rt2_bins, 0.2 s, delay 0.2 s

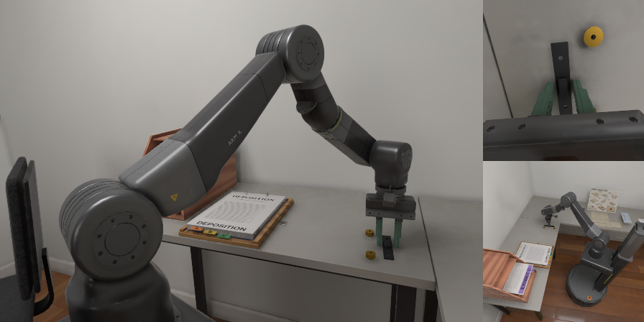R 676 -194 797, 0 0 -100, -36 93 0, 29. Base. Camera -119 -429 1209, 72 66 -23, 66 -74 -6

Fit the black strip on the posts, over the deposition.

0 128 128 128 128 128 128 255 128 128 128
